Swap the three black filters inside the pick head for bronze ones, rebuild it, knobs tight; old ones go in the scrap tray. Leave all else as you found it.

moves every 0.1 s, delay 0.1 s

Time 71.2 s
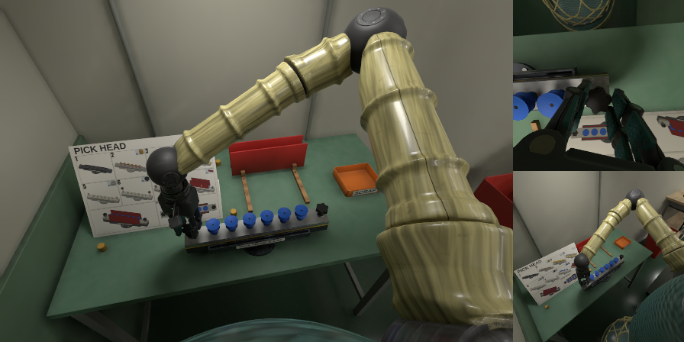C545 R453653348500600500400500497034e556542380 E478544

R499500499500450499500
R500500499500449499500
R500500499500449499500
R500500499500449499500
R500500499500449500500e500506501
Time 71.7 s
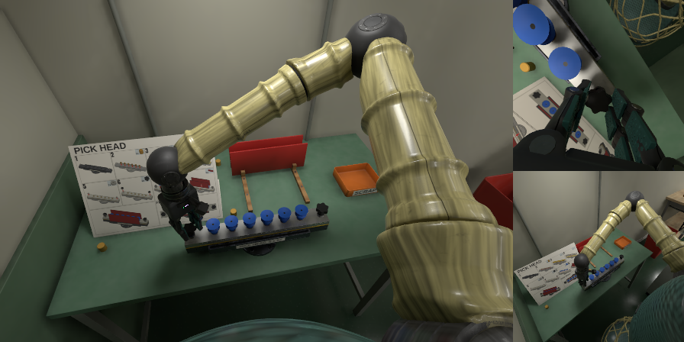C545 R453653348500600499446499416034e557545381 E478544

R500500499500450500500
R500500499500461500500
R500500499501477500516
R500500499500490500500
R500500500500497500500
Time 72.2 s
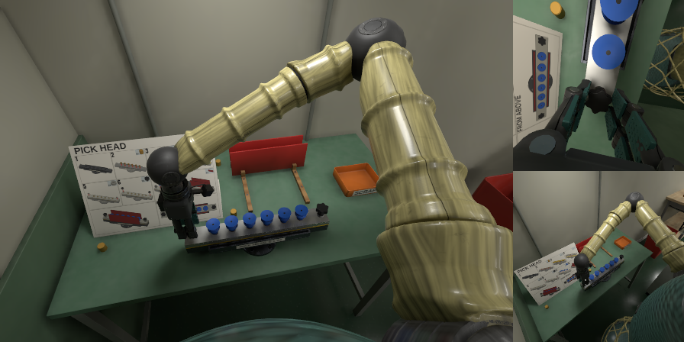C545 R453653348500600499513499401046e558546381 E478544

hold
hold
R499500499500514500500e499501500
R499500499500534500500
R500500500500545500500
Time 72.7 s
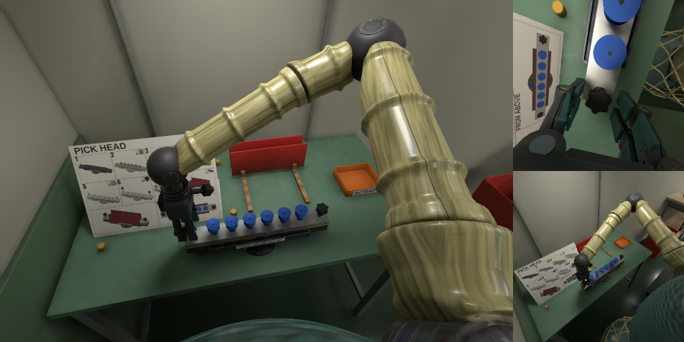C545 R452653348500600499498499400050e557546381 E478544

R500499500500548500500e498497499
R500499500500549500500
R500500500500549500500
R500500500500549500500e498497499
R500499500500549500500
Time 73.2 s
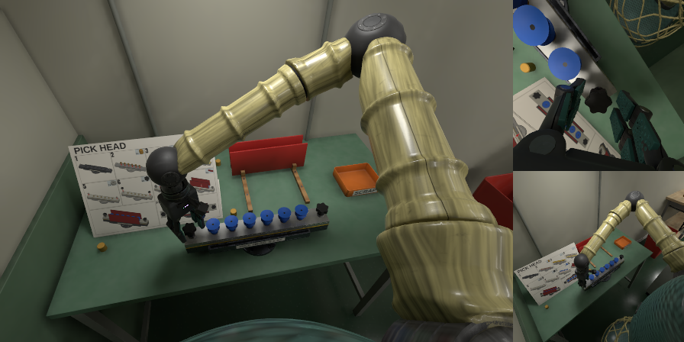C545 R453653348500600499418500442050e556544381 E478544

R500499500500549500500
R500500500500549500500
R499500499500549500500e497496499
R499500499500549500500
R500500500500549500500
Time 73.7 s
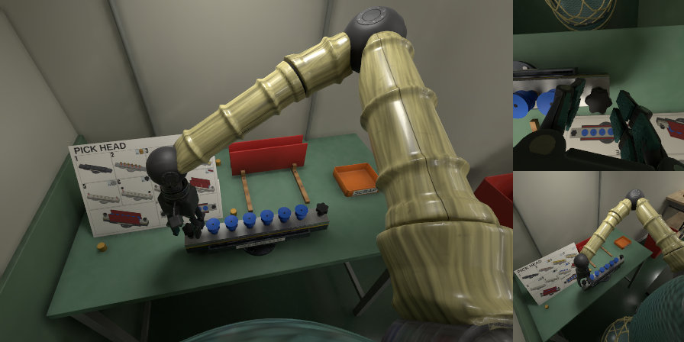C545 R453653348501600499406501533050e555541380 E478544

R500499500501549500500e498496499
R500499500501549500500
R500500499500550500500
R500500499500551500500
R500500500500551501500
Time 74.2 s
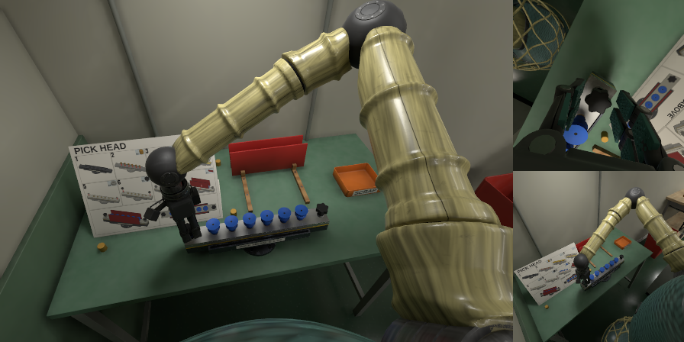C545 R453653348501600499473501596050e553538379 E478544

R500500500500551501500
R500500500500551500500
R499499500500551500500e497495498
R499499499500551500500
R500500499500551500500
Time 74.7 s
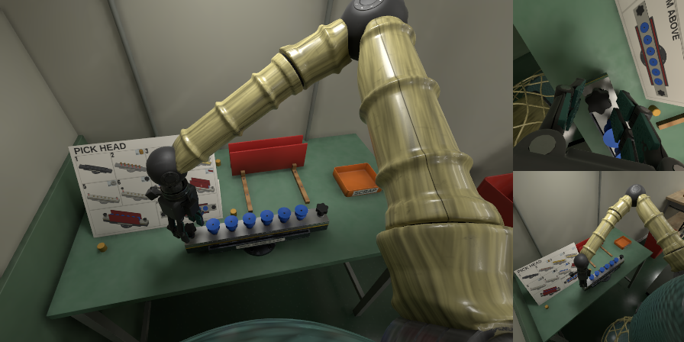C545 R453653348500600499565501576050e552534378 E478544

R500500500500551500500
R500500500500551500500
R500500500500551500500
R500500500500551500500
R499499499500540500500
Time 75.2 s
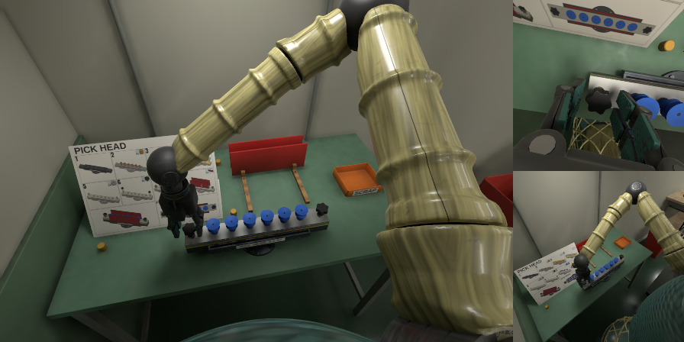C545 R453653348500600499599500487050e549528375 E478544

R500499499500522500460e499498499
R500500500501509500460
R500500501500503500460
R500500500500500500465
hold
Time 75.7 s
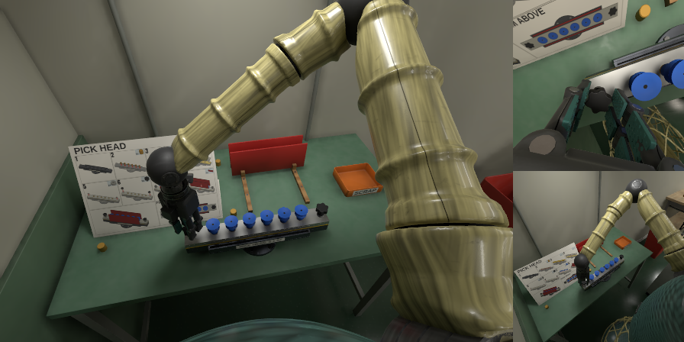C545 R453653348500600499590500457034e548527375 E478544

hold
R500500500500479500500
R499500500500457500500
R499500500500451500500
R499500500500450500500
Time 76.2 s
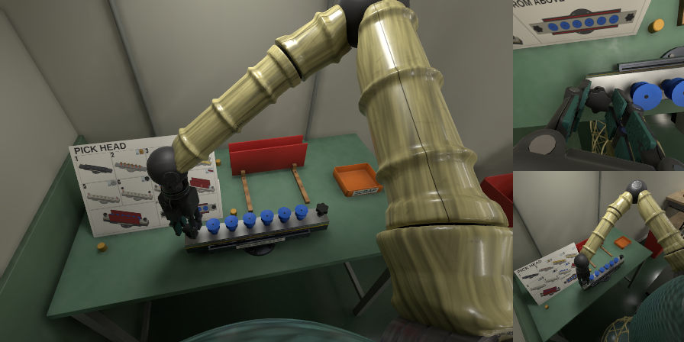C545 R453653348500600499600500498034e550529376 E478544

R499500500500450500500e504512504
R499500500500450500500
R499500500500450500500
R499500500500450500500
R499500500500450500500e503509503
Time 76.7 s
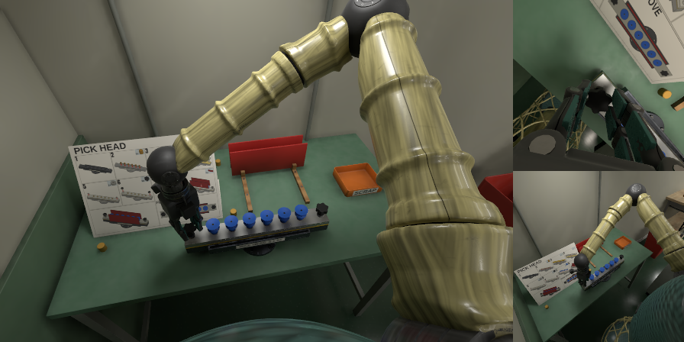C545 R453653348500600499559501581034e552534378 E478544

R499500500500450500500
R499500500500450500500e503510503
R499500499500450500500
R499500499500450500500
R499500499500450500500
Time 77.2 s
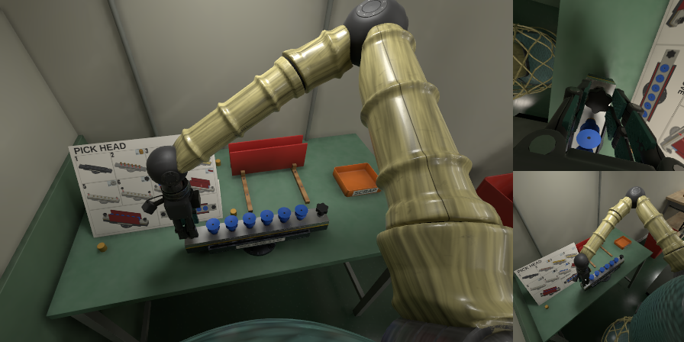C545 R453653348500600499467501594034e554538379 E478544

R499500499500450500500e502508502
R499500499500450500500
R499500499500450500500
R499500499500451500500
R499500499500451500500e502507502
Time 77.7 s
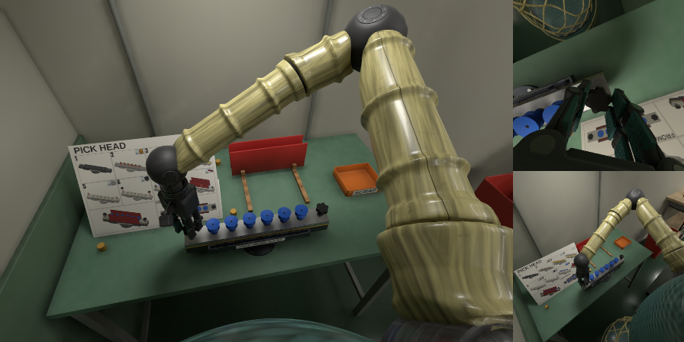C545 R453652348500600499404501527034e556541380 E478544

R499500499500450500500
R499500499500450500500
R500500499500450500500
R500500499500450500500e504507502
R500499499500450500500
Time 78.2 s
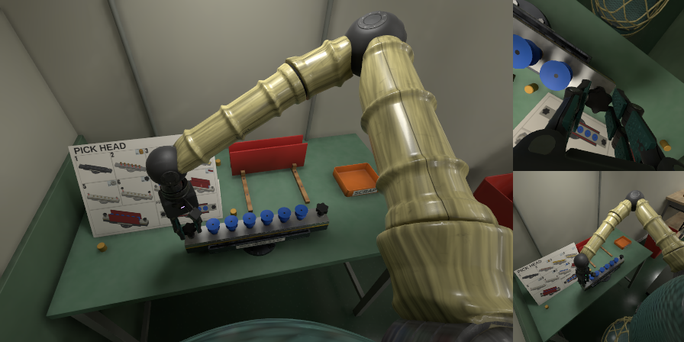C545 R453653348500600499423500437034e557545381 E478544

R500498499500451500500
R500498499500463500500
R500498499500479500500
R500499500500491500500
hold
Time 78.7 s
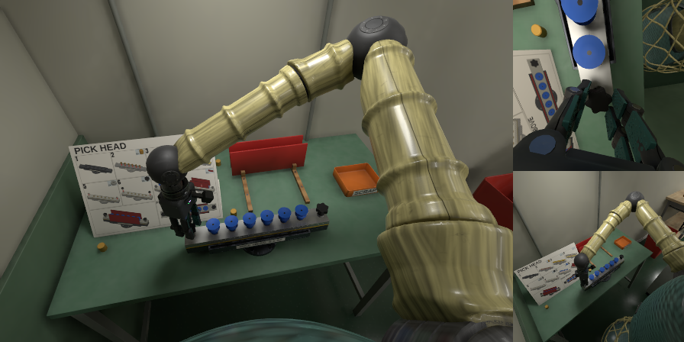C545 R453652348500600499478499402034e558545381 E478544

hold
R497490499501509500500
R494482499500519500500
R491488498500532499500e493493499
R488501497500543499500
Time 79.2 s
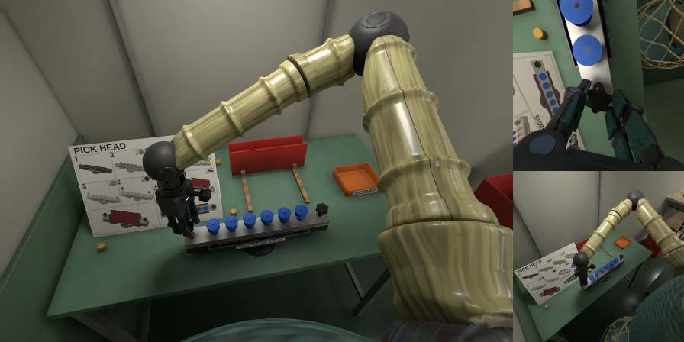C545 R451647348500600499459499409034e556542380 E478544

R486507498500547500500
R486507498500548501500
R487506497500548501500
R487506496500548500500
R486506497500549500500
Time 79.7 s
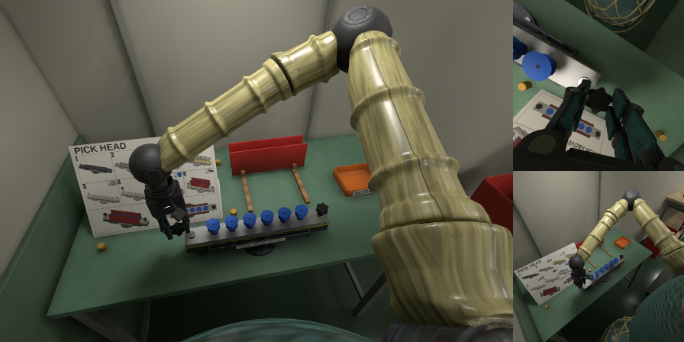C545 R444651346500600499403500476034e545540380 E478544

R486507497500548500500e479491496
R486507496500548500500e466465485
R486506496501550501500e452442471
R486508497501549501500e456454473
R487516497500545500500
